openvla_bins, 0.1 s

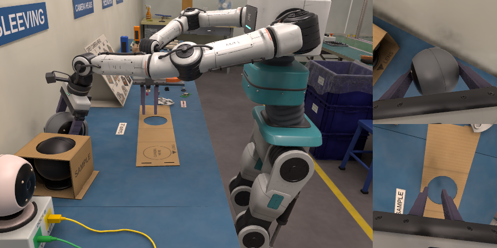R -151 -54 1277, -4 91 40, 99 -2 14, 36. L -404 29 1019, -43 79 44, -53 -62 58, 112. Base. Camera 517, 4 -91 -40

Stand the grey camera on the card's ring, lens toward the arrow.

128 128 128 128 128 128 72 128 128 128 128 128 128 211 128 128 128
